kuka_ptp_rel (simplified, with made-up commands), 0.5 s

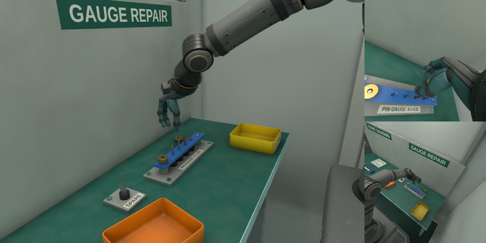R joints 2 19 11 102 -41 34 63, 555 22 899, -1 1 -100, 90 -43 -2, 35, tips 12 16 104, 20 63 105, 5 63 105. Torso joints 461. Base. Camera 199 552 1142, 49 -80 -35, -86 -51 -3

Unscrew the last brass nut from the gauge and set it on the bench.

PTP_REL {A1 -13.99, A2 15.79, A3 -2.46, A4 -23.13, A5 5.69, A6 38.83, A7 39.42}
GRIP(34.8)
